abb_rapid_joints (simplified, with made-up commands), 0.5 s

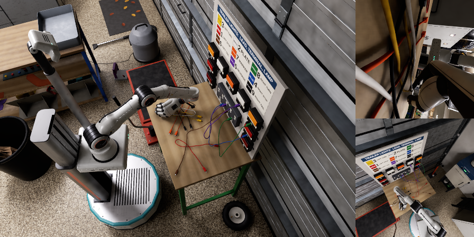R joints -32 67 65 -100 -145 5, 382 356 16, -74 45 -50, -52 -85 0, 11, tips 21 44 177, 22 89 179, 9 62 106, -14 57 94, -30 56 85. Torso joints 578. Base. Camera 557 -707 1564, -2 53 -85, 100 -5 -5
MoveAbsJ [-32.1,66.7,65.0,-100.1,-145.0,5.0], v10, fine, tool0;
g_MoveTo 10.8;
Set_thumb [21.2,43.6,176.9];
Set_index [21.9,89.5,178.7];
Set_middle [8.9,62.1,105.7];
Set_ring [-13.9,57.1,93.6];
Set_little [-30.3,55.5,84.6];
Set_torso [578.1];
Set_base [0.0,0.0,0.0];

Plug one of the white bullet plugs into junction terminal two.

MoveAbsJ [-32.1,66.9,64.9,-100.2,-144.8,4.9], v10, fine, tool0;
g_MoveTo 3.1;
Set_thumb [21.7,49.5,176.9];
Set_index [21.9,85.2,177.9];
Set_middle [8.8,62.2,105.9];
Set_ring [-13.9,57.1,93.1];
Set_little [-29.6,55.7,84.5];
Set_base [-0.1,0.0,0.0];
